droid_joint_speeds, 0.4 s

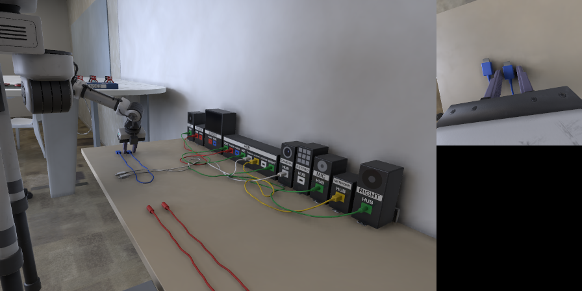R joints -97 98 111 119 -59 -80 -119, 549 385 16, 0 50 -87, 100 0 0, 32. Torso joints 610. Base. Camera 215 -871 380, 53 81 -25, 84 -54 4

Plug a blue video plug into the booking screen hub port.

[-0.01, 0.01, -0.02, 0.01, -0.01, -0.01, 0.01, 1.00, 0.000, 0.000, 0.000, 0.000]
